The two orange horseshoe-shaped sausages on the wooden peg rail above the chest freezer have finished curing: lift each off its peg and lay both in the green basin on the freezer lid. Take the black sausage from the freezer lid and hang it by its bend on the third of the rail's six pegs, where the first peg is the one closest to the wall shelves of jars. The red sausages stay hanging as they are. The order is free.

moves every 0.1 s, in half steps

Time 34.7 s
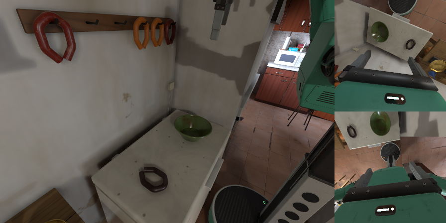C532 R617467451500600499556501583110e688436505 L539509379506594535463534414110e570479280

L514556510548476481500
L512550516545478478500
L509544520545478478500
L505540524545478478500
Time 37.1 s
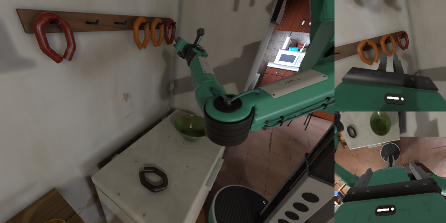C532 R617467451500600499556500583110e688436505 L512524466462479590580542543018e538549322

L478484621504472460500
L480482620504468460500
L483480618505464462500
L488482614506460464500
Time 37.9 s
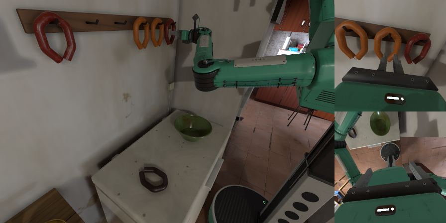C532 R617467452500600499556501583110e688436505 L507520510419499559559502581018e540544385

R501498494 L498490518504488495500
hold
hold
hold
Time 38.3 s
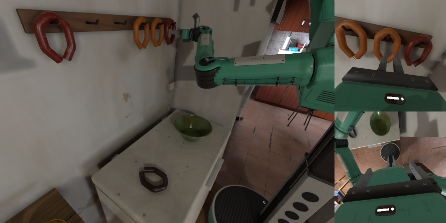C532 R617467452500600499556501583110e688436505 L506519511417500556556500583018e542543391

hold
hold
hold
L503496498
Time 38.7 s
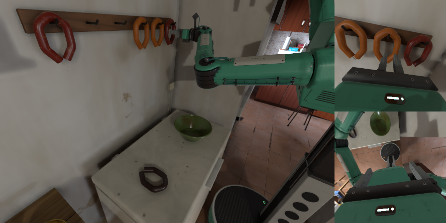C532 R617467452500600499556501583110e688436505 L506520511417500556556500583018e542543391

L502496496
hold
hold
hold
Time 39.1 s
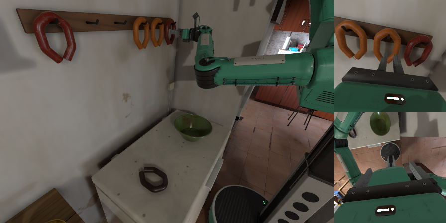C532 R617467452500600499556501583110e688436505 L506519511417500556556500583018e542543391

L485498503499500498500
L466500511498500497500
L448502517498500494500
L437504522498500494500
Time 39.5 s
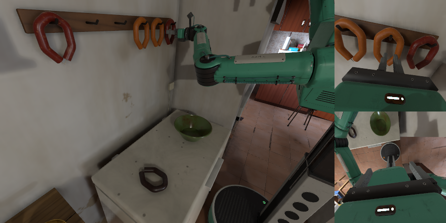C532 R617467452500600499556501583110e688436505 L498520514417503556556500583018e543541392

L434502527
L439500531
L448502530
L460498526
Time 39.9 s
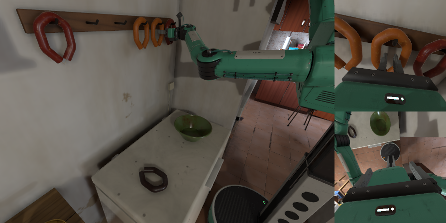C532 R617467452500600499556501583110e688436505 L485521521417504556556500583018e545537399

L471498518
L479498512500500500528
L491498504
hold
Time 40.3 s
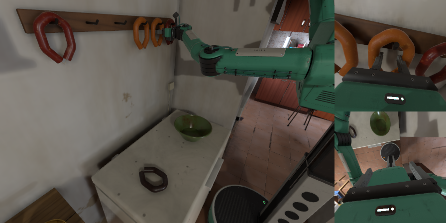C532 R617467452500600499556501583110e688436505 L481521524417504556556500583043e548535403

hold
L501494494
L501480494
L507462493
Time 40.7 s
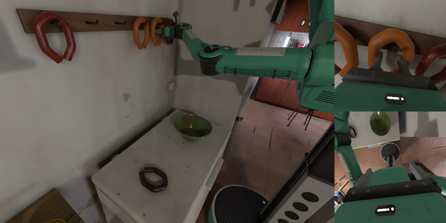C532 R617467452500600499556501583110e688436505 L481519524417504556556500583043e548534403

L529460479
L554470462
L569484451
L569492451
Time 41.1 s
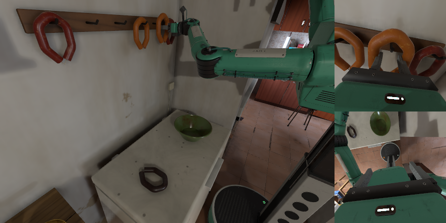C532 R617467452500600499556501583110e688436505 L492514517417504556556500583043e544535397

L557498460
L541498471
L524500485
hold
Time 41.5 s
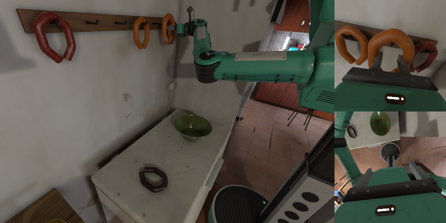C532 R617467452500600499556501583110e688436505 L499514512417504556556500583043e542538392

hold
hold
hold
L509512491502500499500
L516534484500500497500
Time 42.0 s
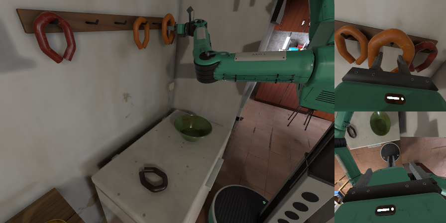C532 R617467452500600499556501583110e688436505 L499515512417504556556499583043e542538391

L524562475500500490500
L532584470501498480500
L541604464500496466500
L546618458501496453500
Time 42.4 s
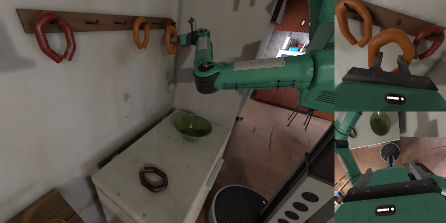C532 R617467452500600499556501583110e688436505 L505533506418516555554491583043e542548386

L549626455501492446500
L549628455498488442500
L552628456496486442500
L552628456497484443500
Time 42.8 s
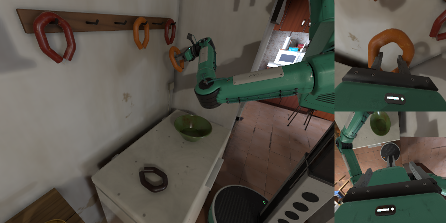C532 R617467452500600499556501583110e688436505 L514556498426544550543474586043e546562382

L554628455495480445500
L554626455493478446500
L555624453492476447500
L555622453490474448500
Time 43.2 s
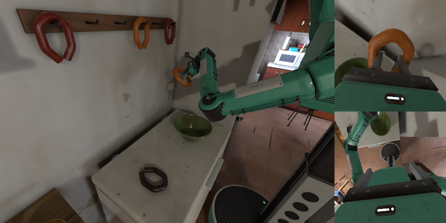C532 R617467452500600499556501583110e688436505 L526587487446576536514465593043e553575380

L555622453489474449500
L554624452487472450500
L556622451485470452500
L557618452482468454500e548552503
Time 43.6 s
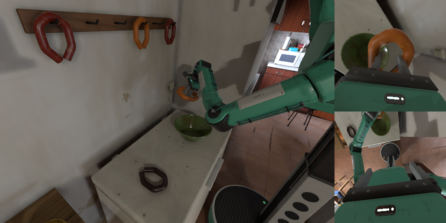C532 R617467452500600499556501583110e688436505 L538613478471594520483475595043e561586378

L557616452480470458500e550548504
L554614455481472462500
L547602459485478472500
L539586465489486481500
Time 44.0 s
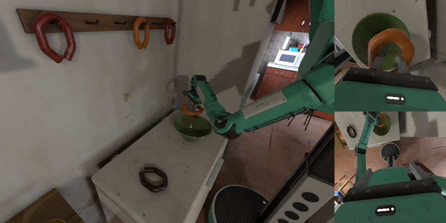C532 R617467452500600499556501583110e688436505 L549638468496600503460496591043e571596377

L529562475494492492500
L519540482498496497500
L510518490
L505504497
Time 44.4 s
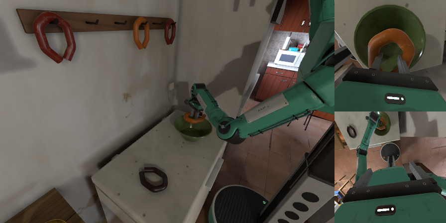C532 R617467452500600499556501583110e688436505 L553648464500600500456500590043e574599374

hold
hold
L500512497
L502530496
L504548495
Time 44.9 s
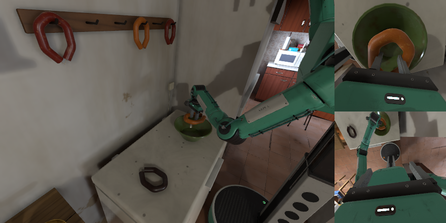C532 R617467452500600499556501583110e688436505 L553651464500600500456500590043e575600374

L502558496
L502566496
L502568496
L502564496
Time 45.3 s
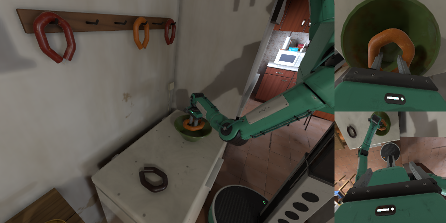C532 R617467452500600499556501583110e688436505 L553665464500600500456500590043e578602375

L500562497
L502550499
L502536499
L502524499
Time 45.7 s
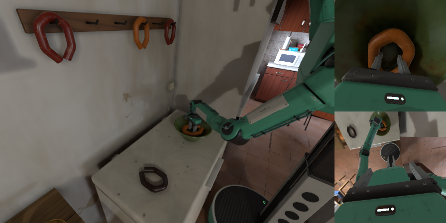C532 R617467452500600499556501583110e688436505 L553676464500600500456500590043e580603377

L500518497
L503510498
hold
hold
